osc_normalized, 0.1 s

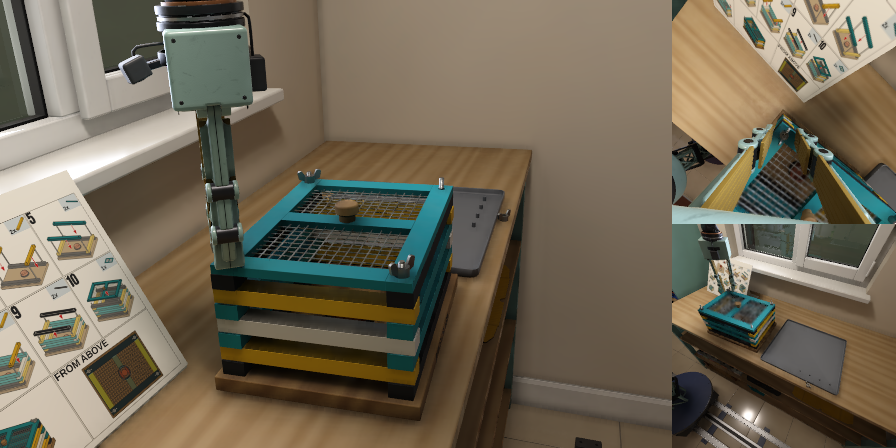R 648 79 203, 0 0 -100, 89 -45 0, 44. Base. Camera 31 433 492, 71 -60 -37, -66 -75 -5

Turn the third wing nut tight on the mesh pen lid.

[-0.001, 0.004, 0.003, 0.001, 0.001, 0.251, 0.50, 0.000, 0.000, 0.000]
